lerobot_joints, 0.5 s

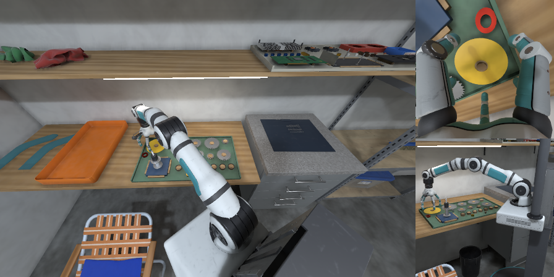R joints -4 61 50 0 69 35, 780 54 75, 0 0 -100, 86 -52 0, 135, tips 0 -77 147, 71 -23 148, 44 61 148, -44 60 148, -71 -23 148. Torso joints 632. Base. Camera 9 138 781, 57 -42 -71, -59 -81 0
{"j1.pos": -4.2, "j2.pos": 61.0, "j3.pos": 49.8, "j4.pos": 0.2, "j5.pos": 69.1, "j6.pos": 35.3, "grip.pos": 85, "thumb_x.pos": 0.0, "thumb_y.pos": -77.2, "thumb_z.pos": 147.1, "index_x.pos": 71.3, "index_y.pos": -23.0, "index_z.pos": 147.7, "middle_x.pos": 43.9, "middle_y.pos": 60.6, "middle_z.pos": 147.7, "ring_x.pos": -44.0, "ring_y.pos": 60.4, "ring_z.pos": 147.8, "little_x.pos": -71.3, "little_y.pos": -23.1, "little_z.pos": 147.7, "t1.pos": 632.1, "forward.pos": 0.0, "left.pos": 0.0, "turn_left.pos": 0.0}

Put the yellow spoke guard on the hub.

{"j1.pos": -2.9, "j2.pos": 60.9, "j3.pos": 51.3, "j4.pos": 0.2, "j5.pos": 67.8, "j6.pos": 33.5, "grip.pos": 91, "thumb_x.pos": 0.0, "thumb_y.pos": -80.3, "thumb_z.pos": 146.2, "index_x.pos": 76.4, "index_y.pos": -24.7, "index_z.pos": 146.4, "middle_x.pos": 47.2, "middle_y.pos": 64.8, "middle_z.pos": 146.6, "ring_x.pos": -47.3, "ring_y.pos": 64.8, "ring_z.pos": 146.4, "little_x.pos": -76.4, "little_y.pos": -24.7, "little_z.pos": 146.4, "t1.pos": 632.1, "forward.pos": 0.1, "left.pos": 0.0, "turn_left.pos": 0.0}
